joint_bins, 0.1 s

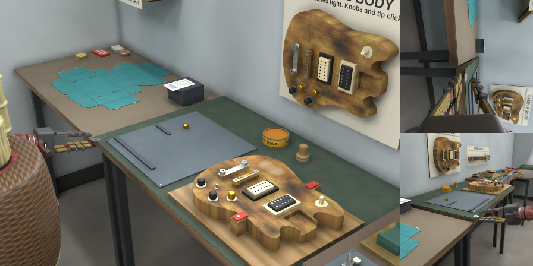R joints -76 19 91 69 -112 75 89, 372 355 834, 96 14 -26, 25 4 97, 26. Torso joints 290. Base. Camera 60 -1233 1695, 38 79 -47, 90 -44 -2

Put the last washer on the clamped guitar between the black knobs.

130 129 128 127 126 128 128 50 127 128 128 128
